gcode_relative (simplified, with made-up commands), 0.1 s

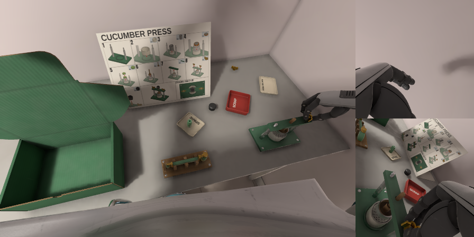R 340 -481 132, 4 2 -100, 68 73 4, 7, tips 12 33 124, 22 53 125, 4 57 125. L 579 61 601, 42 -11 -90, -87 22 -44, 96, tips 15 12 123, 21 -106 124, 4 -106 125. Base. Camera 124 -8 561, 52 -6 -85, -12 -99 0

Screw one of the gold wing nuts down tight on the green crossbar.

T1 G91 G1 X0.0 Y0.0 Z0.0 A-0.1 B-0.1 C-5.8 S0.0
T1 M100 (thumb) 1.4 -0.5 0.7
